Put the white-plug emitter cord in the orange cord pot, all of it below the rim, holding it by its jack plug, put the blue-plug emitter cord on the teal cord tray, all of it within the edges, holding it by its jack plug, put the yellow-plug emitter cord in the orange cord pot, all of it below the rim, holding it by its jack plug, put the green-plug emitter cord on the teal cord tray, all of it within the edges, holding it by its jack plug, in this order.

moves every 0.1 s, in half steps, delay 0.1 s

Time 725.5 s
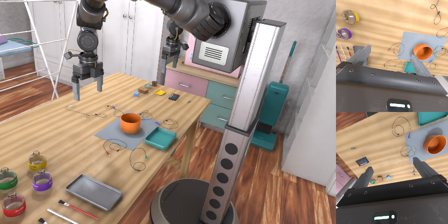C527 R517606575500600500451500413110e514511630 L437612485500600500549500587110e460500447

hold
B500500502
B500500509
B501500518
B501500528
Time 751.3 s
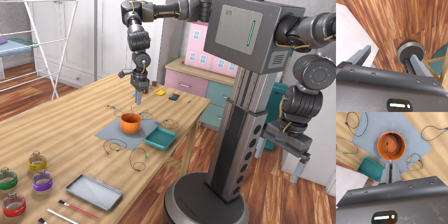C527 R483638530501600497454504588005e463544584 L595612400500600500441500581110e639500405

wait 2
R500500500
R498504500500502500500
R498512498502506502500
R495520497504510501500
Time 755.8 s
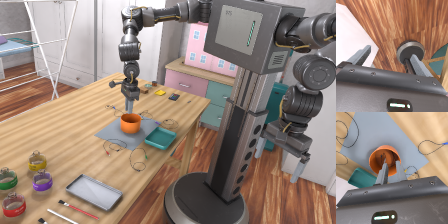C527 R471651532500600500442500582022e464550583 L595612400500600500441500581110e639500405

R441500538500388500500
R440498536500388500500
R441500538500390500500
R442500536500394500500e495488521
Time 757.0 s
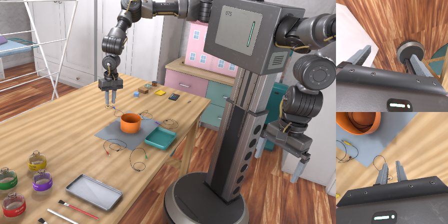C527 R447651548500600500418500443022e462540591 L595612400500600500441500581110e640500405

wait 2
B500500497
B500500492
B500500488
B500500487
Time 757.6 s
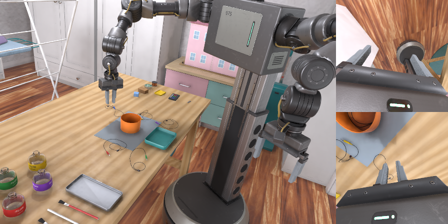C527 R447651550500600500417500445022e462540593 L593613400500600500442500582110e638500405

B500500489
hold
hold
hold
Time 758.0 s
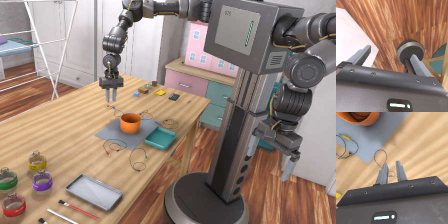C527 R447651554500600500415500447022e463540597 L589612401500600500444500583110e634500404

hold
hold
hold
hold
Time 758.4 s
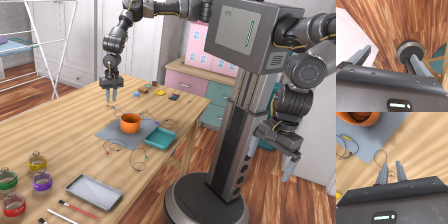C527 R447651554500600500415500447022e463540597 L589613401500600500444500583110e634500404

hold
hold
hold
hold
hold
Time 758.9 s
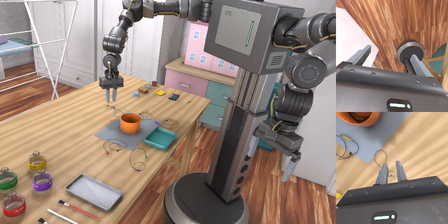C527 R447651553500600500416500447022e463540597 L589612401500600500444500583110e634500404

hold
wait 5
R501500510500502500500
R501500524500504500500e500508532
R501500554500510500500e501510563
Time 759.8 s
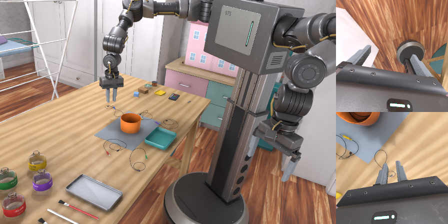C527 R447651554500600500415500447022e463540597 L589613401500600500444500583110e634500404

R503500580500514500500
R503500593500516500500
R504498586500514500500
R502498560500510500500
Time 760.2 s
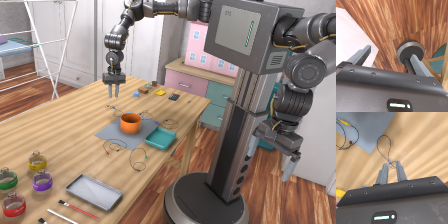C527 R447651567500600500411500454022e463541611 L589612401500600500444500583110e634500404

R502498532500506500500
R500500512
hold
hold
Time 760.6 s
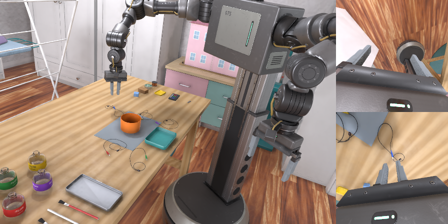C527 R448651576500600500409500458022e464540619 L589613401500600500444500583110e634500404

hold
R502508498500500500494
R503520495
R505542491
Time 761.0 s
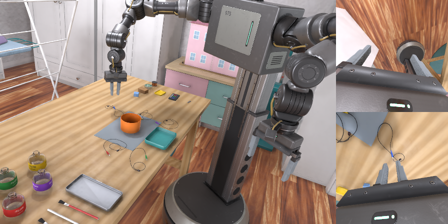C527 R448652576500600500409500458022e464541619 L589612401500600500444500583110e634500404

R505562491500502498500
R503574492e507560477
R501570496e510560483
R502556498
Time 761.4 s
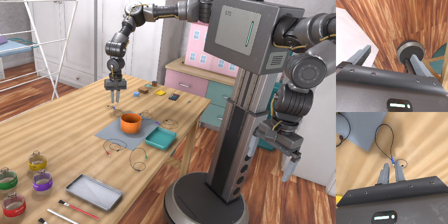C527 R449664574501600500409501459016e465549614 L589613401500600500444500583110e634500404

R502542500
R502526500
R500514500
hold
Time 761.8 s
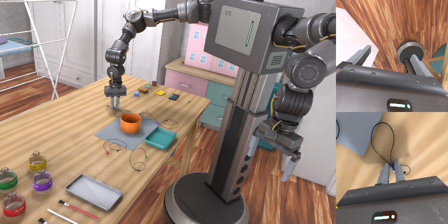C527 R449671574501600500409501459016e466556612 L589612401500600500444500583110e634500404

hold
hold
hold
R500498500500500500484
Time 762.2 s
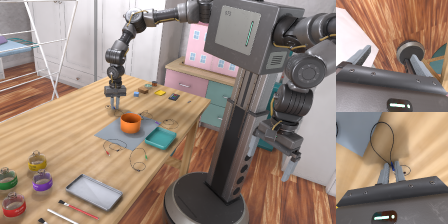C527 R449672574501600500409500459016e466556612 L589612401500600500444500583110e634500404

hold
hold
hold
hold
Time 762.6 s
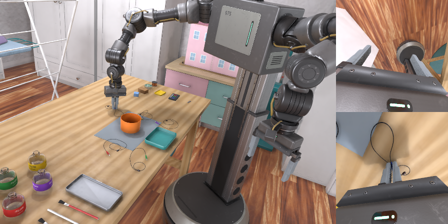C527 R449671574501600500409501459005e466556612 L589612401500600500444500583110e634500404

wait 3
R500496500
R500490500
R500470500
R502444500
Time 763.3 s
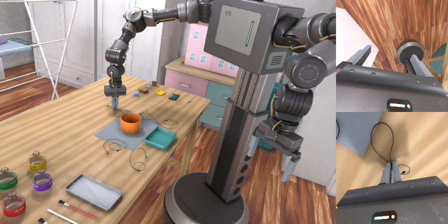C527 R449670574501600500409500459005e466556612 L589612401500600500444500583110e634500404

R500410502
R497380505498500500500
R493362507496500499500
R489350512492500497500
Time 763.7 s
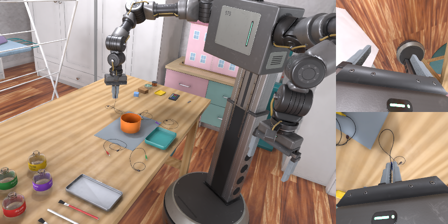C527 R448655574500600499409500459005e465545619 L589613401500600500444500583110e634500404

R486348518487498496500
R480348519483496494500
R479346521481494495500e529430575
R476346519479492495500e531432566
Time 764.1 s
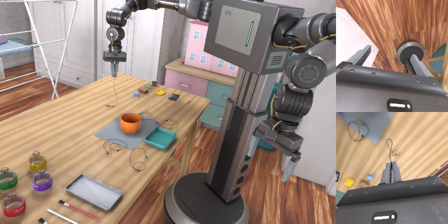C527 R445622577502599489409497458005e468530633 L589612401500600500444500583110e634500404

R476344519479490497500
R478346515479488497500e528444545
R485348508480486499500e526434531
R495348497480484499500e527426522
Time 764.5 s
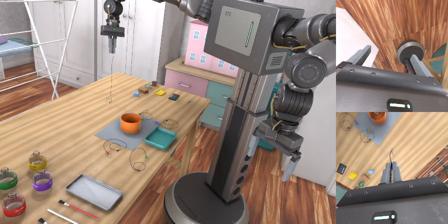C527 R441592581505597475412492452005e474518645 L589612401500600500444500583110e634500404

R515356480480484501500e528426514
R539370460484484500500e523436507
R564396439488484502500e514452496
R584426420492484503500e504464485
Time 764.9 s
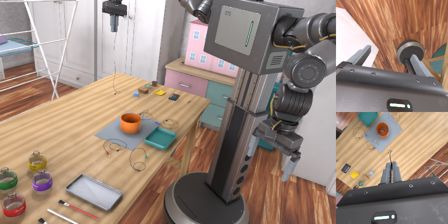C527 R445565576507593464418485445005e479504649 L589612401500600500444500583110e634500404

R600456405495486505500e498470474
R609478398497486505500
R615494395499486504500
R618500391499484504500
